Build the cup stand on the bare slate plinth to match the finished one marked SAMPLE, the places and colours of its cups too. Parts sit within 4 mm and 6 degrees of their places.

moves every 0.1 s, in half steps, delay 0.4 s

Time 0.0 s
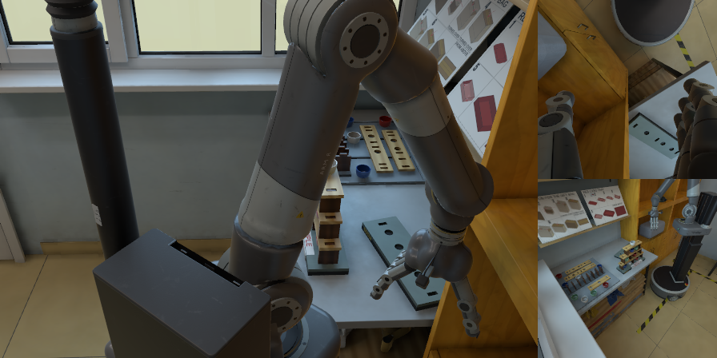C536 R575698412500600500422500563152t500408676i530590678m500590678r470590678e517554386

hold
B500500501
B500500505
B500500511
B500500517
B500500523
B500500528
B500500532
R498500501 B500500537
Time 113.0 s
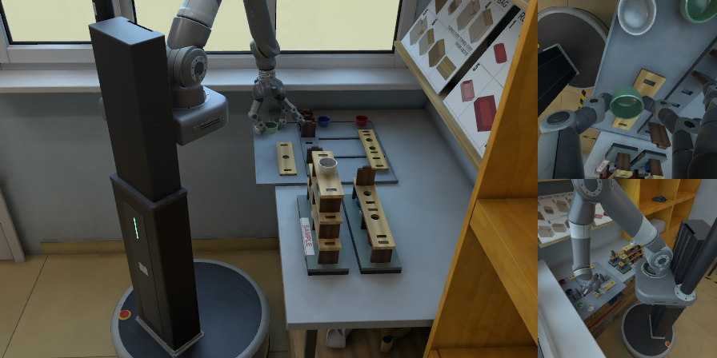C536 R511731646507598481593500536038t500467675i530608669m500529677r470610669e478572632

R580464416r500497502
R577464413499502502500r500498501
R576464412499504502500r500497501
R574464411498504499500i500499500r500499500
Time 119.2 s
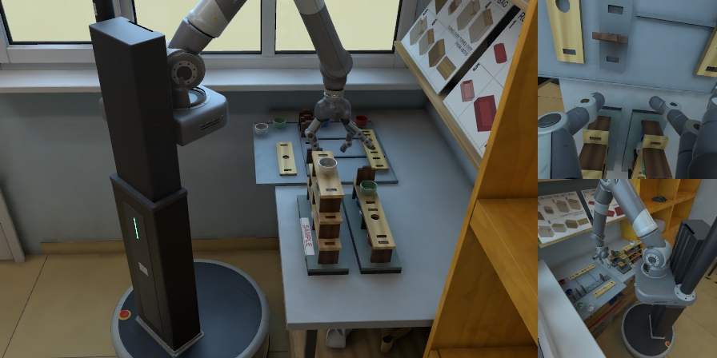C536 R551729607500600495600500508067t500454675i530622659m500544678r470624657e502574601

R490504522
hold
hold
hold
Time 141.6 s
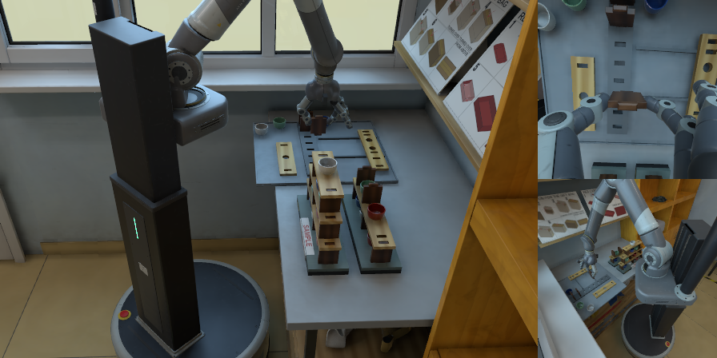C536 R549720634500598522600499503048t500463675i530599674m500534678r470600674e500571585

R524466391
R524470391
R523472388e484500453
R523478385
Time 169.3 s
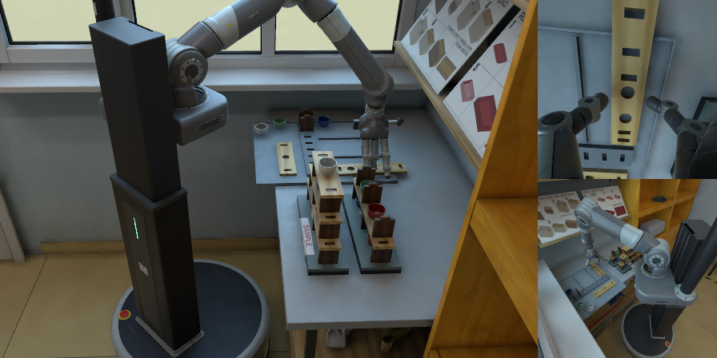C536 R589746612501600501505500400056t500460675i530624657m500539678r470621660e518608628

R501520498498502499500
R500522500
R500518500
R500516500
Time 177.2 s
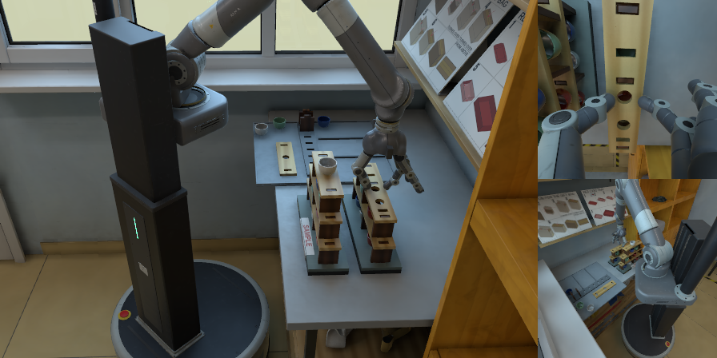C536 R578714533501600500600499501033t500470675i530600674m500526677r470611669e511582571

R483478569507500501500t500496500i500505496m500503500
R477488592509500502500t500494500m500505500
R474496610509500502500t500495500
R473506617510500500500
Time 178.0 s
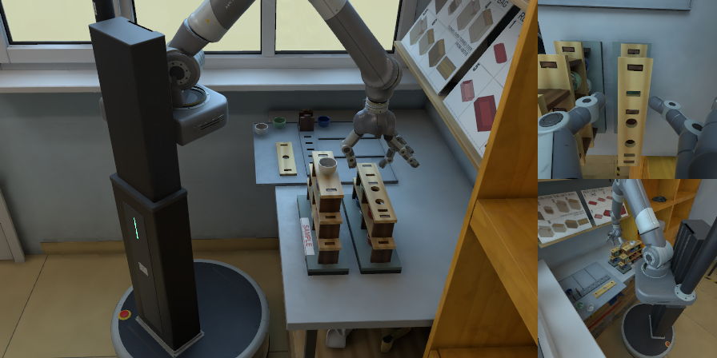C536 R572708558501600507600499501066t500454676i530625657m500544678r470625657e502572581

R471522616510500500500
R471520616510500500500
R471522616512500502500
R473524614513500500500
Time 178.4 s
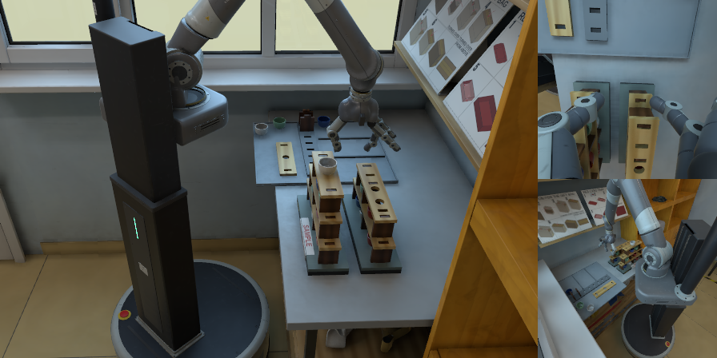C536 R565712584500599514600500501068t500454676i530625657m500544678r470625657e499570588

R473524614511498499500
R471524616510498500500
R471526616510500500500
R473528614511500499500
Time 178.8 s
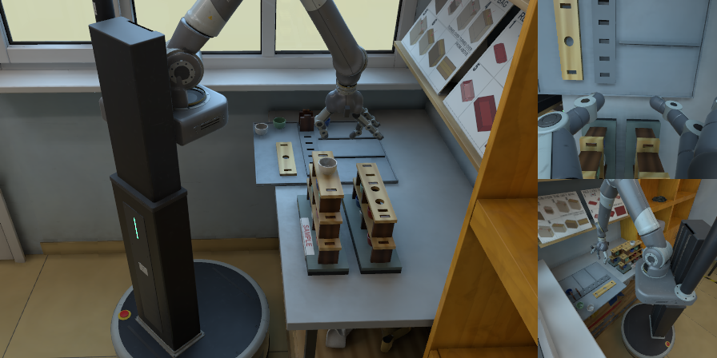C536 R559717610499598522600500501068t500454676i530625657m500544678r470625657e499571594

R473528614511500499500
R473528614511500499500
R471530613511500499500
R475528605510498500500
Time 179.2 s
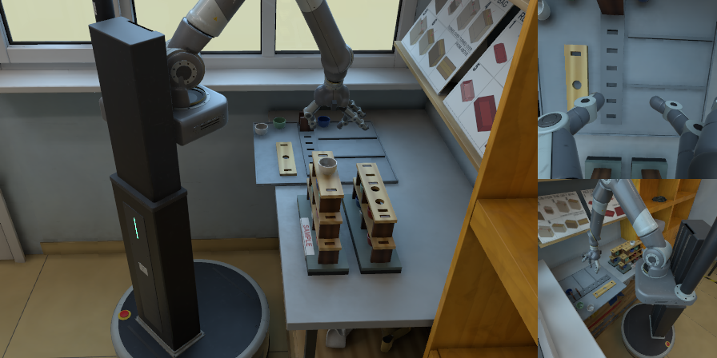C536 R552723636499596529600500502068t500454676i530625657m500544678r470625657e502574601

R479524593510500500500
R484520571508500499500
R490514548506500499500
R496506525
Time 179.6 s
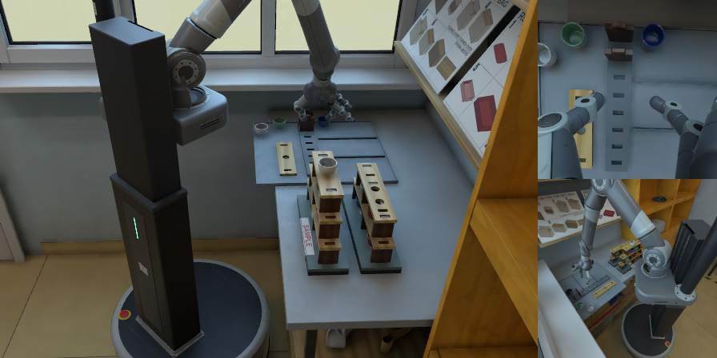C536 R546730662499593536600500502068t500454676i530625657m500544678r470625657e506580609

hold
hold
hold
R499512502501500498500
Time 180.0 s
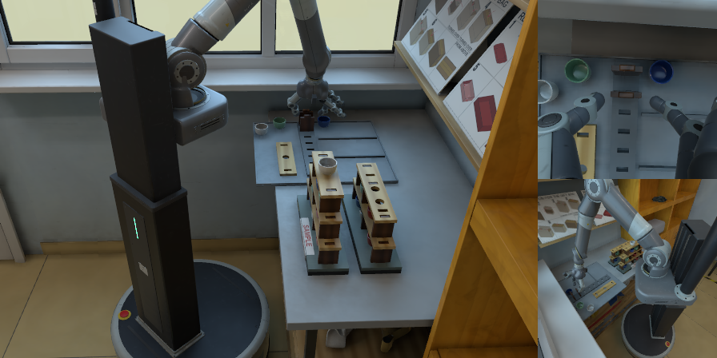C536 R542734676498592540600501503068t500454676i530625657m500544678r470625657e509585613

R499526502503498500500t500504500m500496500
R500532500t500505500m500495500
R503530500t500505500m500495500
R500524500t500505500m500495500
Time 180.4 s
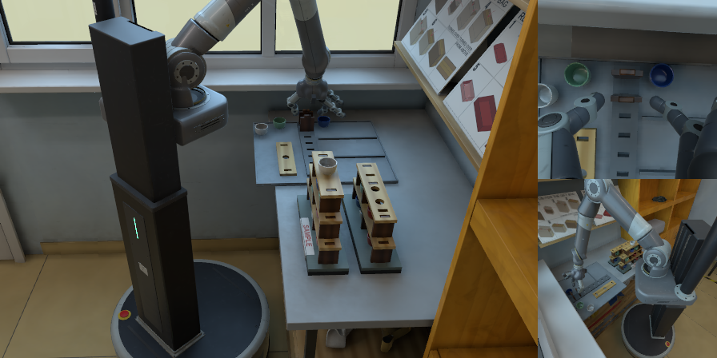C536 R542734676499592540600500502068t500454676i530625657m500544678r470625657e510585612

R498516499t500505500m500495500
Rt500505500m500495500
R500502500t500505500m500495500
Rt500501500m500495500
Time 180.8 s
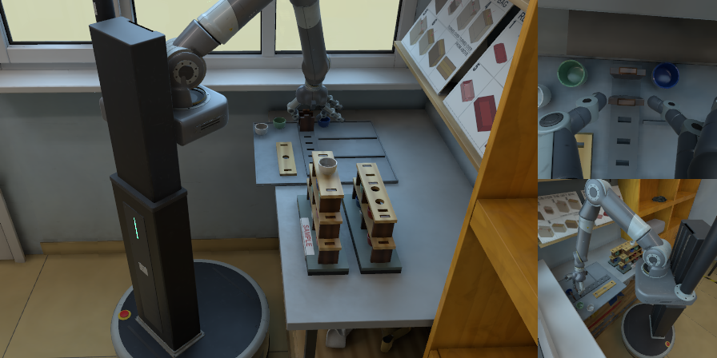C536 R542741677498591541600500503059t500458676i530625657m500540678r470625657e515591611

Rt500503499m500495499r500499501
Rt500509498i500496503m500486497r500496503
Rt500516496i500492506m500478493r500493506
R500498500t500517496i500492507m500477493r500493506
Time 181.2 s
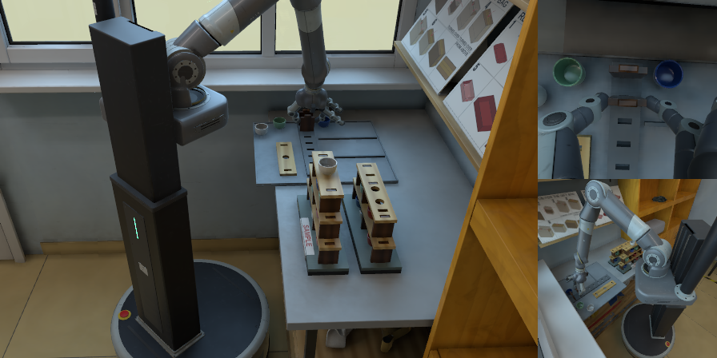C536 R542742676498591541600500503051t500461676i530625657m500536678r470625657e516592611

R502486494t500517496i500492506m500476493r500492506e489486501
R504474483i500492506r500492506e483476496
R510470459i500492506r500492506e486472476
R518470433i500492505r500492505e489472456
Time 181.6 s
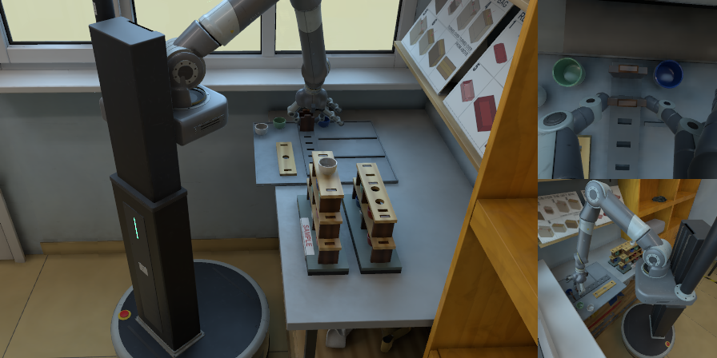C536 R542742677498591541600500503048t500462676i530619661m500534678r470620661e516592611

R526466410i500492505r500492505e487468443
R528460394500500500500r500493504e482464439
R529458387i500494503r500493504e478464441
R529458387i500494503r500493503
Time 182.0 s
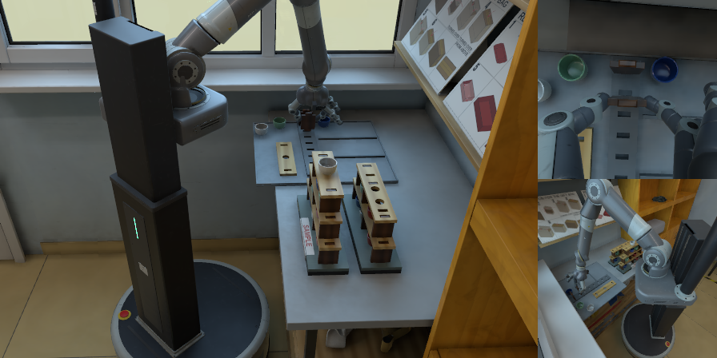C536 R544737670499591541600500503048t500463676i530611668m500534678r470611668e513586605

R529460387
R531458389i500495502r500495502
R532458387i500496502r500496502
R532458387
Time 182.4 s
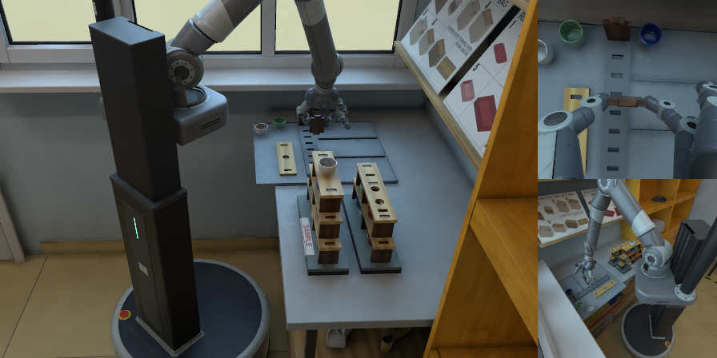C536 R550728646499591541600499503048t500463676i530602673m500534678r470602673e508578592

R530458386i500497501
R529458387
R531458389
R532458390
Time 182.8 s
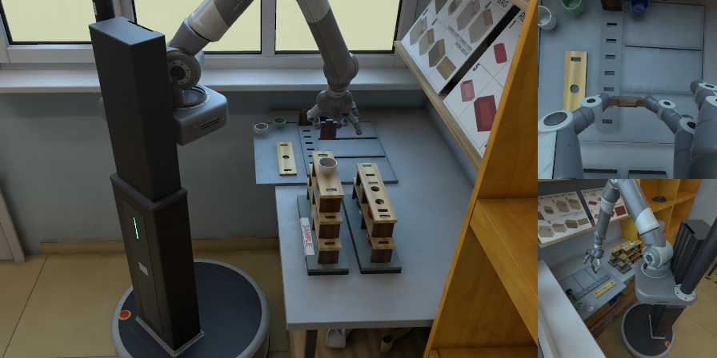C536 R557718621499591541600499503048t500463676i530597675m500534678r470596676e503573581

R532460387
R531460389
R530462386
R532466387500502500500
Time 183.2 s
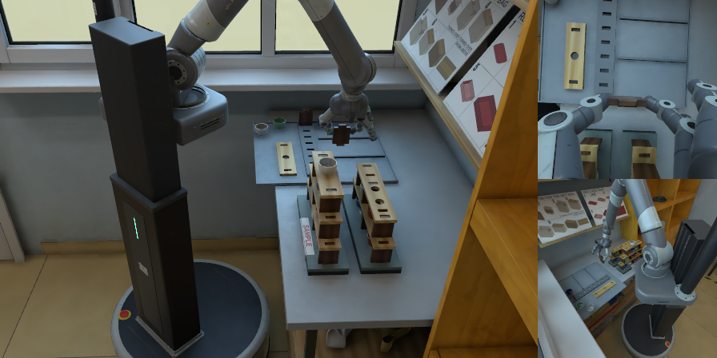C536 R564709596499591541600499503048t500463676i530594676m500534678r470595676e499571572

R530482393
R525500405
R520514427
R513518452
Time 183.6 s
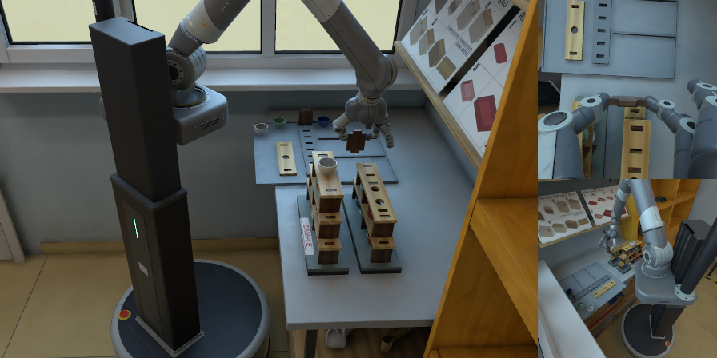C536 R571700570499591541600500503048t500463676i530594676m500534678r470595676e500573564

R506512477
hold
hold
hold
